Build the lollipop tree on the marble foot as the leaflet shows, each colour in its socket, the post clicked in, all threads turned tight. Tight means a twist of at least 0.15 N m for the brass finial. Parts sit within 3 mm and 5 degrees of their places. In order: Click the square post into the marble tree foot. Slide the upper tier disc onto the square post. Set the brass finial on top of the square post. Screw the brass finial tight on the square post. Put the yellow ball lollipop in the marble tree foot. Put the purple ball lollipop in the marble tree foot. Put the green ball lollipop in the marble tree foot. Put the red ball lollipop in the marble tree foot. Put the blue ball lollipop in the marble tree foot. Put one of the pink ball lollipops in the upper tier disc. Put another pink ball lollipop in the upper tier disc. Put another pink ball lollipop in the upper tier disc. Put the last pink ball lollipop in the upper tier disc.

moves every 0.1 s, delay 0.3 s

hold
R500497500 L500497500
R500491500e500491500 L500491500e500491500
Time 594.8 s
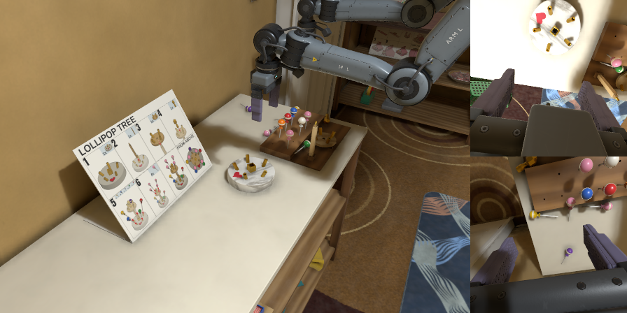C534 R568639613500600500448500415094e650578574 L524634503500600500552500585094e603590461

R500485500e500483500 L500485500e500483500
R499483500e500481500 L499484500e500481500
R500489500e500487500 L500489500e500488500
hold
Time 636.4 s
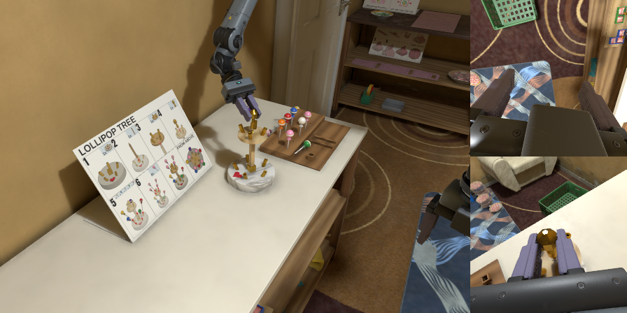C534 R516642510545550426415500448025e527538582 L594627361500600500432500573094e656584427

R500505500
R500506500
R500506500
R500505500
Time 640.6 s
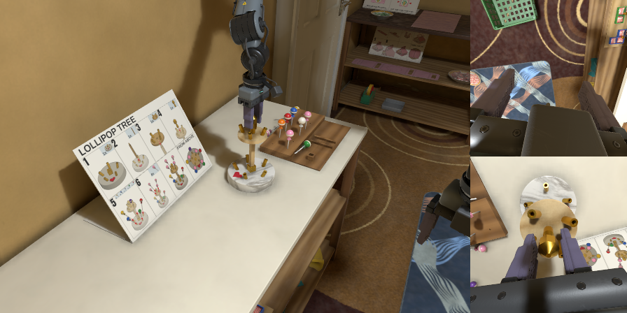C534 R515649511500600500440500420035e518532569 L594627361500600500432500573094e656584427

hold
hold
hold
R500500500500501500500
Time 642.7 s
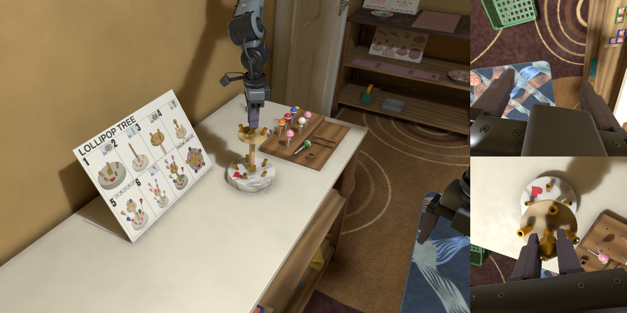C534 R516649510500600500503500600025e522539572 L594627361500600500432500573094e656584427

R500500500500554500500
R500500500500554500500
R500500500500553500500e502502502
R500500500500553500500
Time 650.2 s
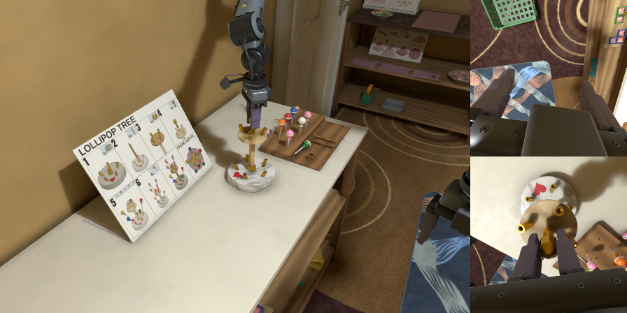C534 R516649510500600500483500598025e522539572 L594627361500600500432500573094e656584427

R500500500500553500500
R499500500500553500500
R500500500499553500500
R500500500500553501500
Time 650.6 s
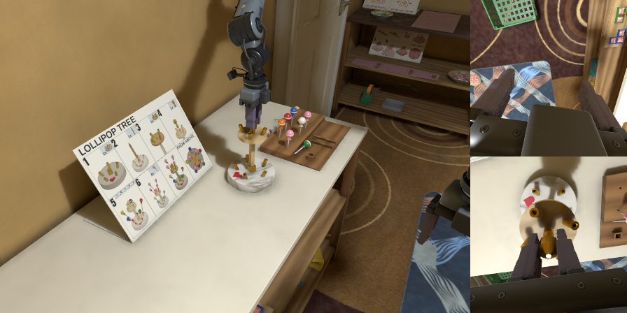C534 R516649510500600500560500580025e523540573 L594627361500600500432500573094e656584427

R500500500500554500500
R499500501499553500500e502502503
R500500501500553500500
R500500500500553500500
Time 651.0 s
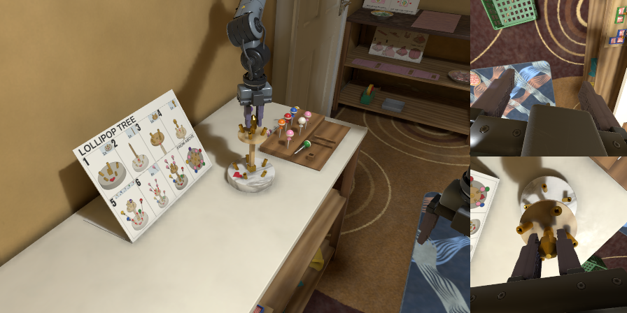C534 R516649510500600500599500512025e525543574 L594627361500600500432500573094e656584427

R500500500500553500500
R500500500500553500500
R500500501500553500500
R500500500500553500500
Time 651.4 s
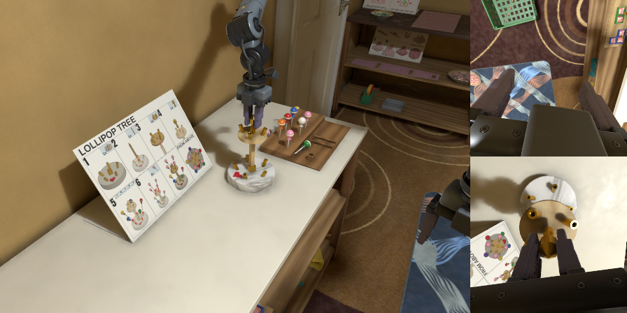C534 R516649510500600500577500436025e526545575 L594627361500600500432500573094e656584427

R500500500500545500500
R500500500500524500500
hold
hold
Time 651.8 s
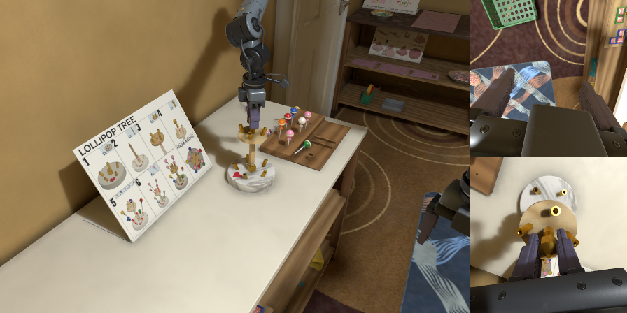C534 R515649510500600500501500400025e529549576 L594627361500600500432500573094e656584427

R500500500500500500510
R500500500500500500509
hold
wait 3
R500500500500499500500
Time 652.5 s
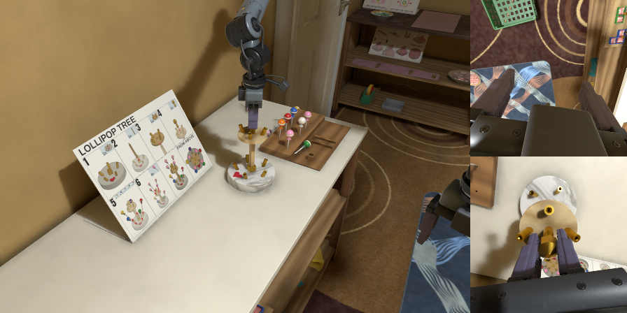C534 R515649510500600500495500400025e529549576 L594627361500600500432500573094e656584427

R500500500500482500500e496494499
R500500500500460500500
R500499500500449500500
R501500500500447500500
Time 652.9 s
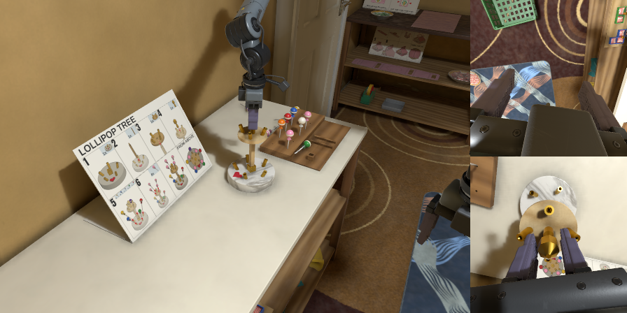C534 R515649510500600500495500400034e529549576 L594627361500600500432500573094e656584427

R500500500500447500500
R499500500500447500500
R500500500500447501500
R500500500500447501500
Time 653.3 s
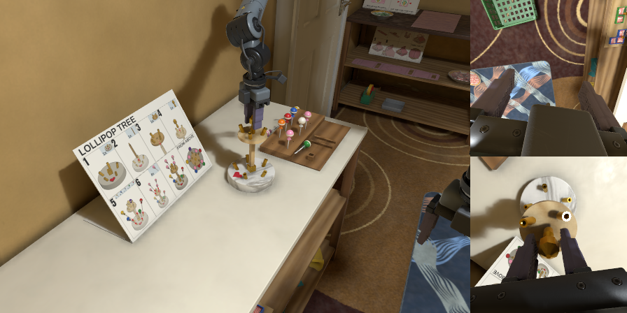C534 R516649510500600500561500421034e527546575 L594627361500600500432500573094e656584427

R500500500500447500500
R500500500500447500500e494492496
R500500500501447500500
R500499500500447500500
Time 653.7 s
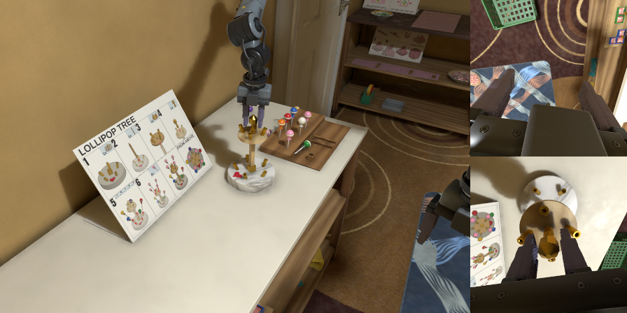C534 R516649510499600500599500490034e526544575 L594627361500600500432500573094e656584427

R500500500500447500500
R500500501500447501500
R500500499500447500500
R500500500501447500500
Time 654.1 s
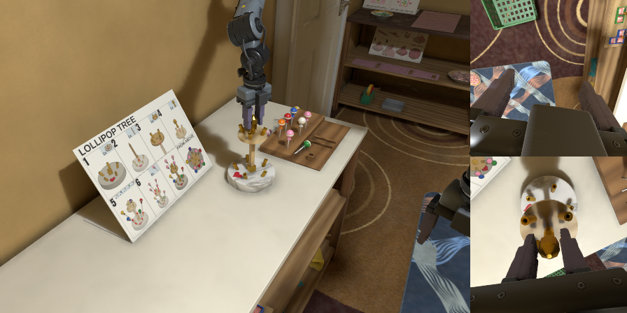C534 R516649510500600500576500565034e523541573 L594627361500600500432500573094e656584427

R500500500500447500500
R500500500500447500500
R500500501500447500500e496492497
R500500500500447500500
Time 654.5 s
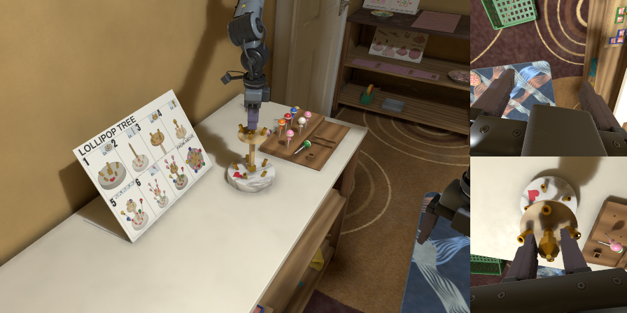C534 R515649510500600500495500600034e522539572 L594627361500600500432500573094e656584427

R499499500500447500500
R500500500500447500500
R500500500500447500500
R500500500500447500500
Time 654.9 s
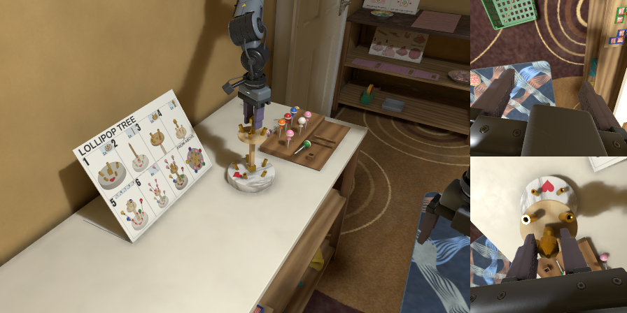C534 R515649510500600500431500572034e521537571 L594627361500600500432500573094e656584427

R500500500500447500500
R500500500500447500500
R500500499500447500500
R501500500500448500500e496493495
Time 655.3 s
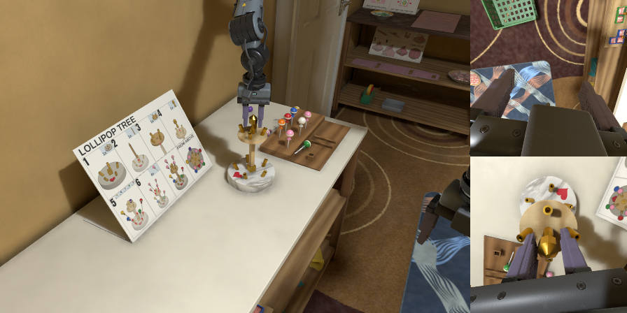C534 R515649510500600500400500499034e520535570 L594627361500600500432500573094e656584427

R501500500500465500500
R500500500500487500500
R500500500
R500500500500500500466
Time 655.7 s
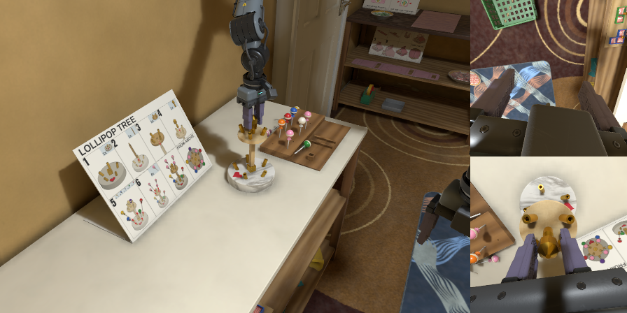C534 R516649510500600500437500423034e518532568 L594627361500600500432500573094e656584427

hold
R500500500
hold
R500500500500502500500
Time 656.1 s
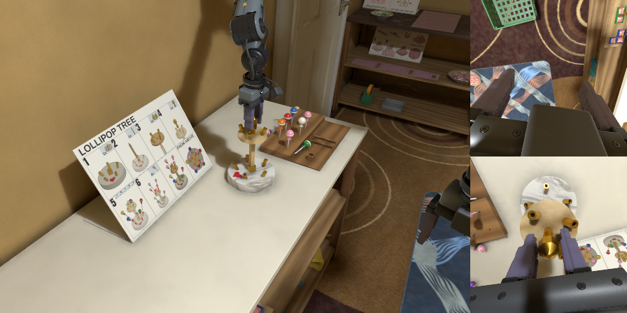C534 R516649510500600500441500419034e518532568 L594627361500600500432500573094e656584427

R500500500500519500500
R500500500500540500500
R500500500500550500500
R500500500500553500500
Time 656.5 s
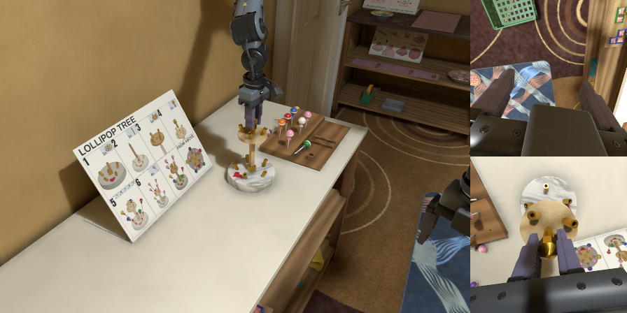C534 R516649510500600500437500422025e518532568 L594627361500600500432500573094e656584427

R500500500499553500500
R500500500499553500500
R500500500500553500500
R500500500500553500500
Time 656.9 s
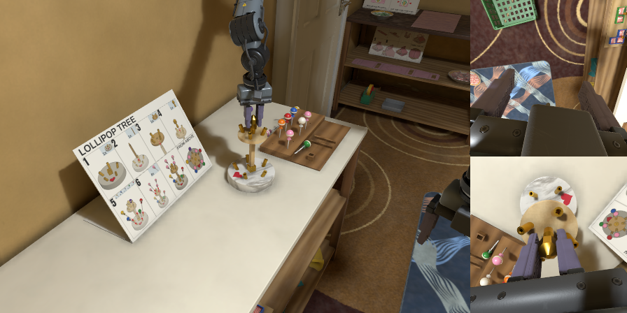C534 R516649510500600500401500487025e519534569 L594627361500600500432500573094e656584427

R500500500500553500500e501502502
R500500500500553500500
R500500500500553500500
R500500500500553500500
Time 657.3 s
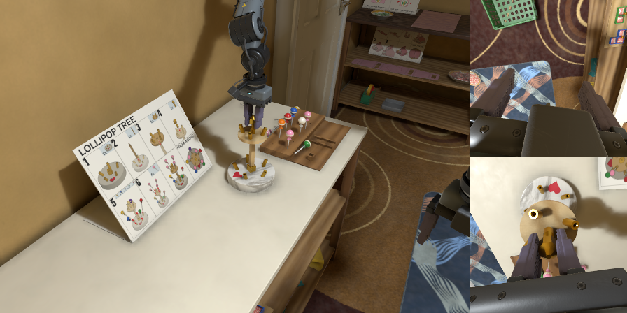C534 R516649510500600500422500563025e521537571 L594627361500600500432500573094e656584427

R500500500499553500500
R500500500500554500500
R500500500500553500500
R500500500499553500500
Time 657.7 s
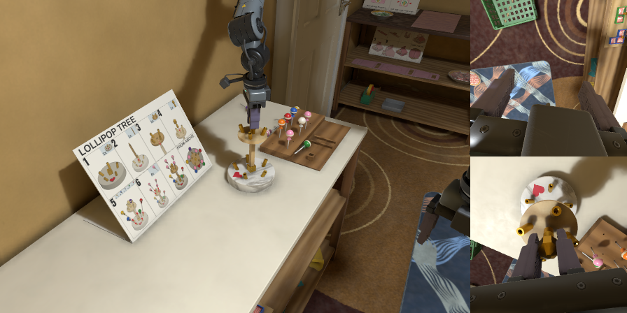C534 R516649510500600500493500600025e522539572 L594627361500600500432500573094e656584427

R500500500499553500500
R500500500500553500500e502502501
R500500500500553500500
R500500500500553500500
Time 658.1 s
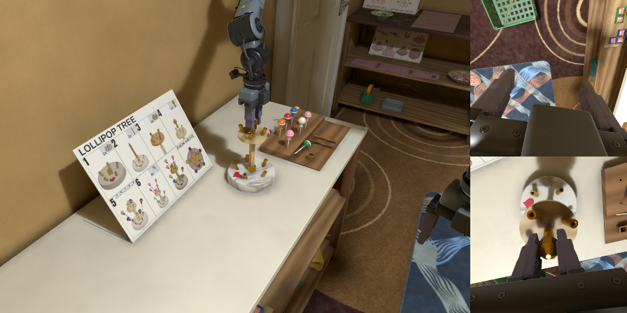C534 R516649510500600500568500574025e524541573 L594627361500600500432500573094e656584427

R500500500500553500500
R500500500500553500500
R500500500500553500500
R500500500500553500500
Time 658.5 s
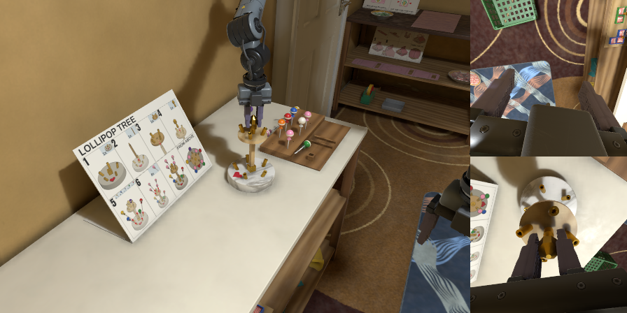C534 R516650510500600500600500491025e525544574 L594627361500600500432500573094e656584427

R500500500500553500500
R500500500500554500500e502503502
R500500500500554500500
R500500500500551500500
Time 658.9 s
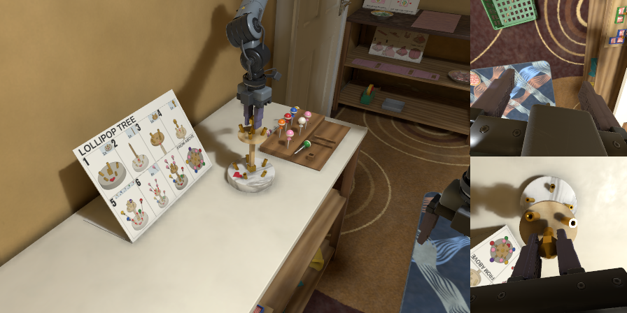C534 R516650510500600500570500428025e527546575 L594627361500600500432500573094e656584427

R500500500500534500500
R500500500500514500500
hold
hold
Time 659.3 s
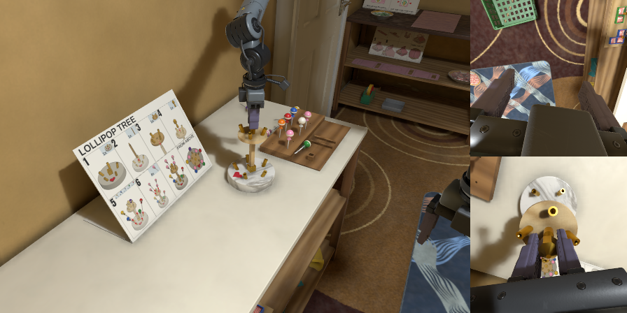C534 R516650510500600500501500400025e529548576 L594627361500600500432500573094e656584427

R500500500500500500510
R500500500500500500509
hold
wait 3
R499500500500498500500
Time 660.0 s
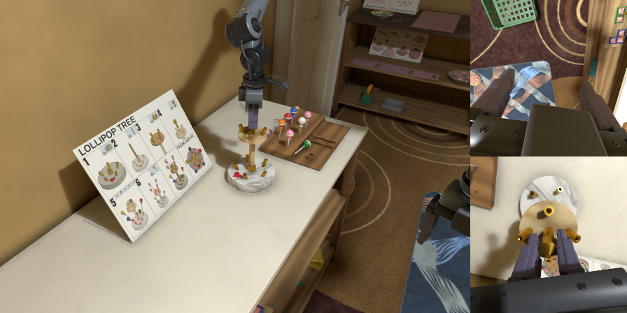C534 R516650510500600500494500400025e529549576 L594627361500600500432500573094e656584427

R499500500500481500500
R500499500500460500500
R500499500500450500500
R500500500500448500500
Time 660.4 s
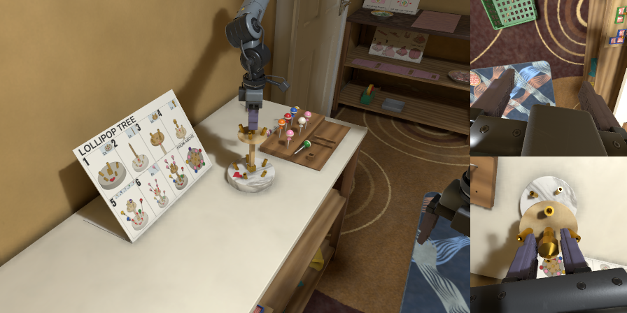C534 R516650510500600500496500400034e529549576 L594627361500600500432500573094e656584427

R501500500500447500500
R501500500500447500500
R500500500500447500500e494492497
R499500500500447501500
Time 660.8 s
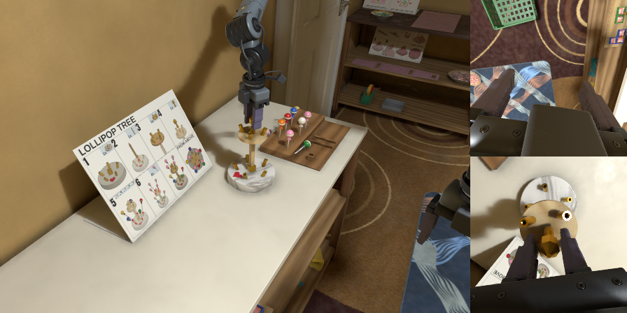C534 R515649510500600500560500420034e527547575 L594627361500600500432500573094e656584427

R499500500500447501500
R501500501500447500500
R500500500500447500500
R500500500500447500500
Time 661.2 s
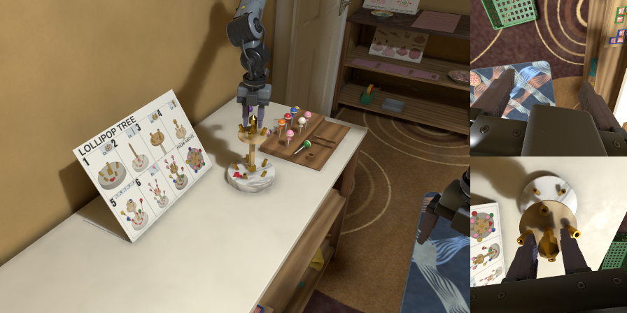C534 R515649510499600500600501499034e525543574 L594627361500600500432500573094e656584427

R500500500500447500500
R500500500501447500500
R500500500500447501500e495493495
R500500499500447500500
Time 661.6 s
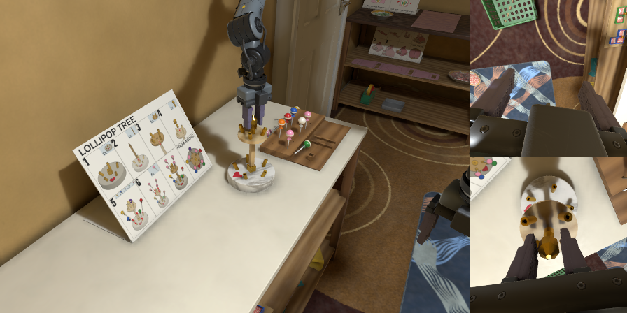C534 R516649510500600499576500565034e524542574 L594627361500600500432500573094e656584427

R499500501500447500500
R500500500500447500500
R501500501500447500500
R500500500500447500500
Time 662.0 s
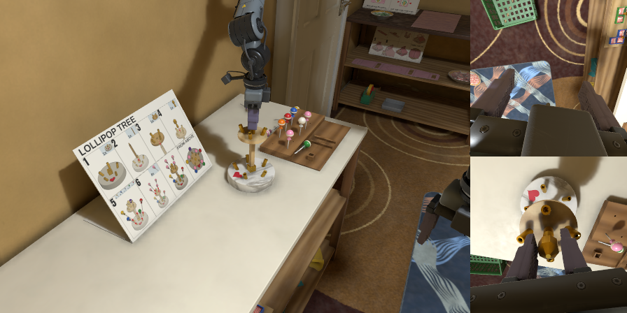C534 R516649510500600500505500600034e522539572 L594627361500600500432500573094e656584427

R499500500500447500500
R500500499500447500500
R501500500500447500500
R500499500500447500500e496493496
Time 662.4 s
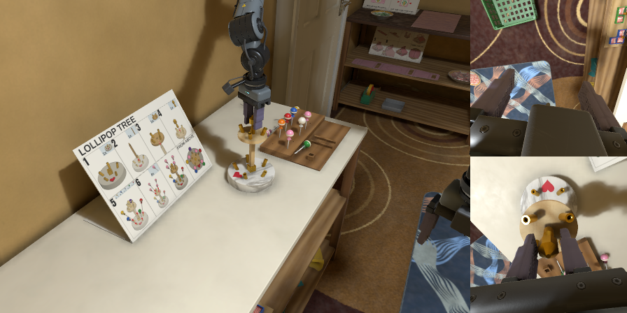C534 R516650511500600500431500572034e521537571 L594627361500600500432500573094e656584427

R500500500500447500500
R500500499500447501500
R500500500500447500500
R500500500500448500500
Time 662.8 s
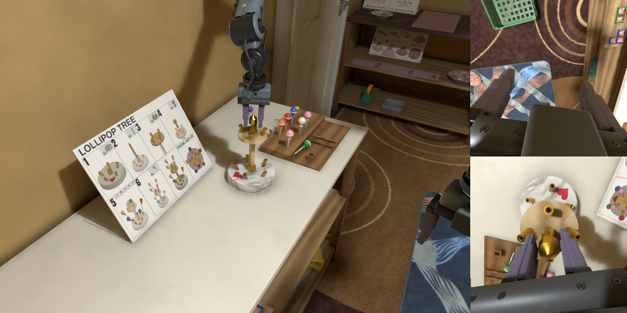C534 R516650511500600500400500499034e519535570 L594627361500600500432500573094e656584427

R500500500500465500500
R501500500500487500500
hold
R500500500500500500466
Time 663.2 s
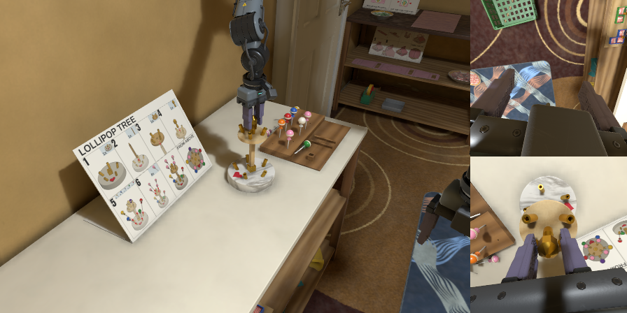C534 R515650510500600500432500427034e518533568 L594627361500600500432500573094e656584427

hold
hold
hold
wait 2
R500500500500501500500
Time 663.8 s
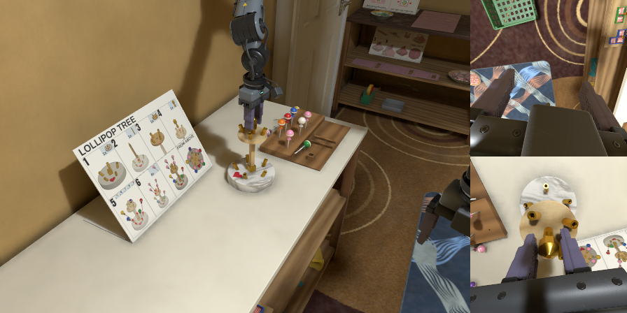C534 R516649510500600500441500420034e518533568 L594627361500600500432500573094e656584427

R500500500500518500500
R500500500500540500500
R500500500500551500500e501502502
R500500500500553500500
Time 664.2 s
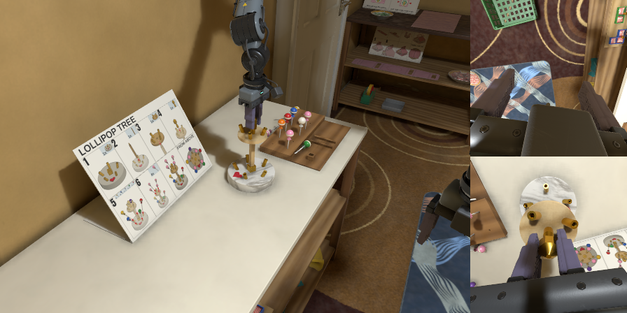C534 R516649510500600500440500420025e518533568 L594627361500600500432500573094e656584427

R500500500500553500500
R500500500499553500500
R500500500499553500500
R500500500499553500500
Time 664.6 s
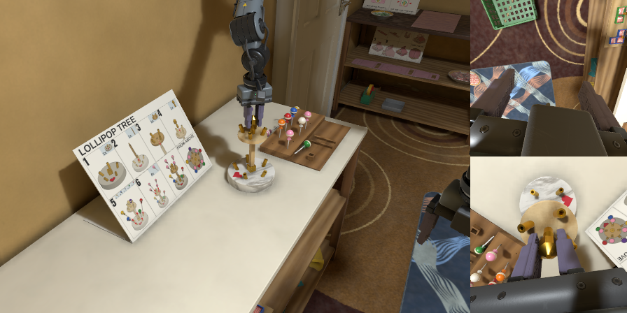C534 R516650510500600500403500477025e519534569 L594627361500600500432500573094e656584427

R500500500499553500500
R500500500499553499500
R500500500500553499500
R500500500500553500500
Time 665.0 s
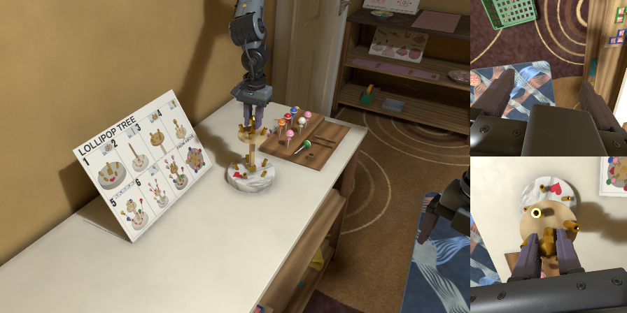C534 R516650510499600500417499555025e520537571 L594627361500600500432500573094e656584427

R500500500499553500500e502502502
R500500500499553500500
R500500500499554500500
R500500500499554500500
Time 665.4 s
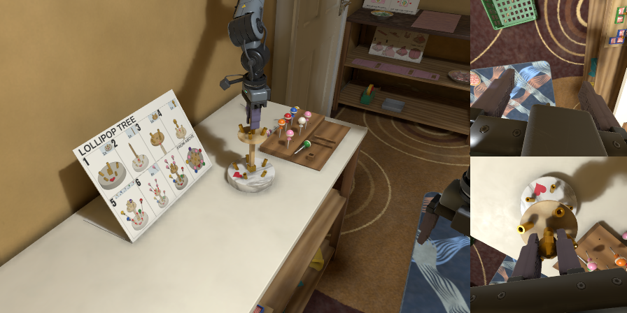C534 R516650510500600500483500598025e522539572 L594627361500600500432500573094e656584427

R500500500499553500500
R500500500499553500500
R500500500499553500500
R500500500500553500500
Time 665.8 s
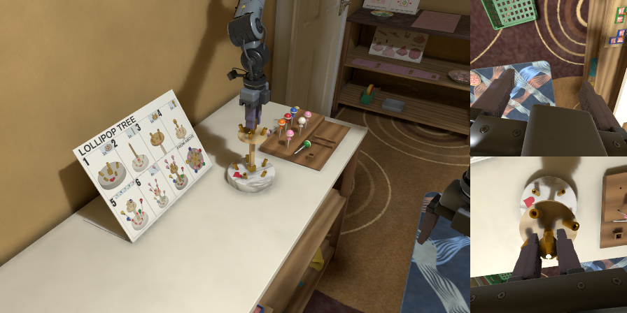C534 R516650511500600500568500573025e524542573 L594627361500600500432500573094e656584427

R500500500500553500500e502503501
R500500500500553500500
R500500500500553500500
R500500500500553501500
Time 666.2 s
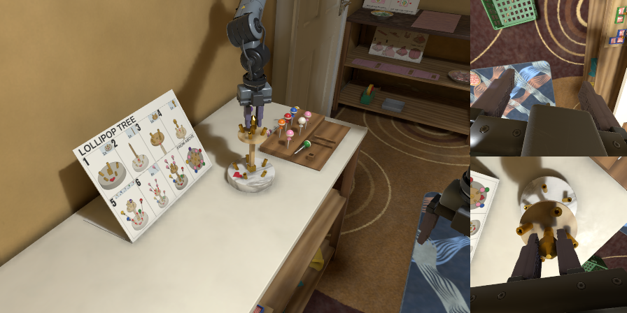C534 R516650510500600500599500511025e525544574 L594627361500600500432500573094e656584427

R500500500500553500500
R499500500500553500500
R500500500500553501500
R500500500500552500500
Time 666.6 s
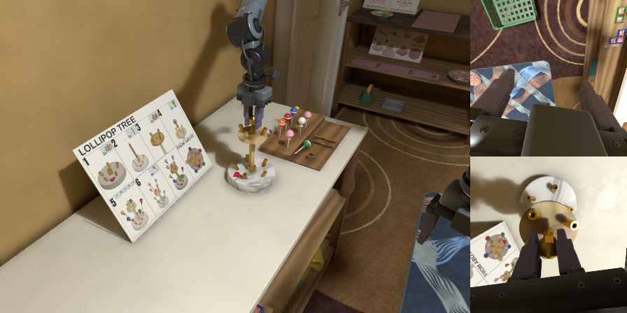C534 R516650510500600500577500436025e527546575 L594627361500600500432500573094e656584427

R499500500500535500500e501501501
R500500500500513500500
hold
hold
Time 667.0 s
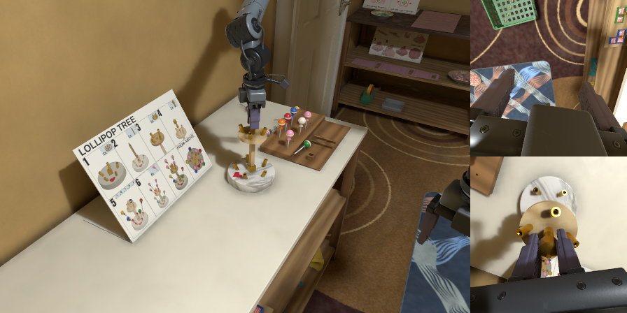C534 R516650510500600500506500400025e529549576 L594627361500600500432500573094e656584427

R500500500500500501510
R500500500500500500509
R499500500500500500500
R500500500
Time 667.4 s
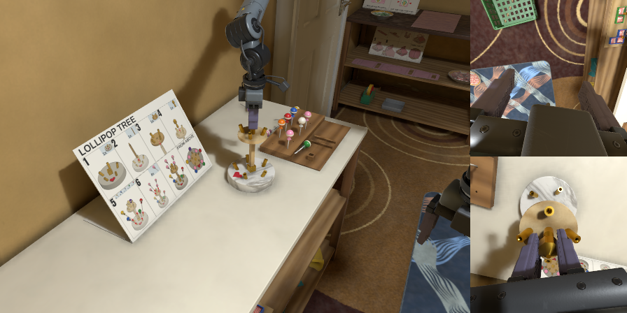C534 R516650510500600500495500400025e529548576 L594627361500600500432500573094e656584427

hold
hold
R500500500500492500500
R500500500500472500500
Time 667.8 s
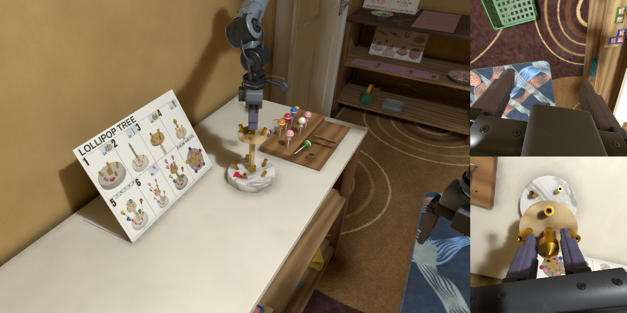C534 R516650510500600500495500400034e529548576 L594627361500600500432500573094e656584427

R500500500500455500500
R500500500500450500500
R500500500500449500500
R500500500500449500500
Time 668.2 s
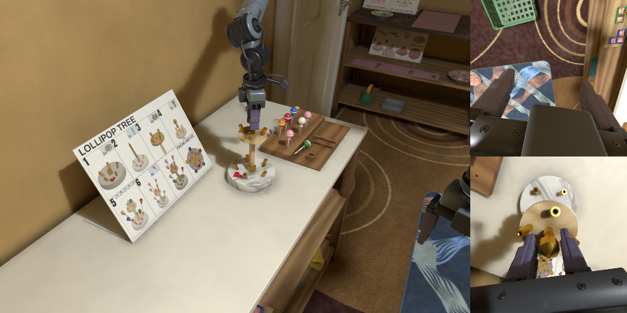C534 R516650510500600500523500403034e528548576 L594627361500600500432500573094e656584427

R500500500500449500500
R500500500500449500500
R500499500500449500500
R500500500500449500500e494492497
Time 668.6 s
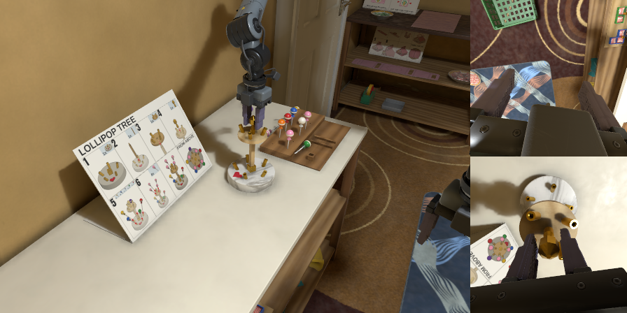C534 R516650510500600500585500447034e527546575 L594627361500600500432500573094e656584427

R500500500500449501500
R500500500500449501500
R500500500501449500500
R500500500501449500500
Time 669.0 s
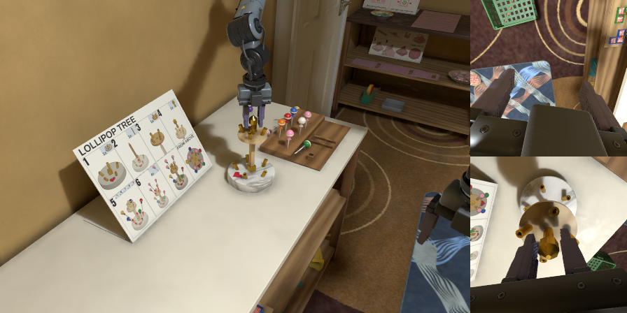C534 R515650510500600500597500523034e525543574 L594627361500600500432500573094e656584427

R500500499500449500500
R500500500500449500500
R499500500500449500500
R500500500500449500500
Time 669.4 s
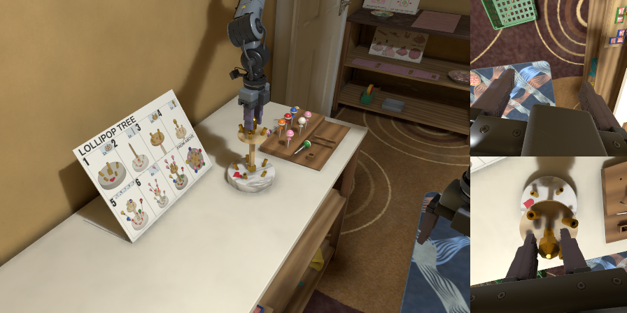C534 R516650510500600500553500585034e523541573 L594627361500600500432500573094e656584427

R500500500500449500500e496493497
R500500501500449500500
R499499500500457500500
R500500500500477500500
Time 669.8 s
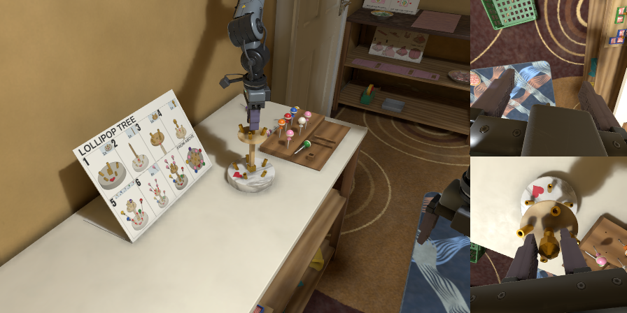C534 R516650510500600500478500597034e522539572 L594627361500600500432500573094e656584427

hold
hold
R500500500500500500466
hold
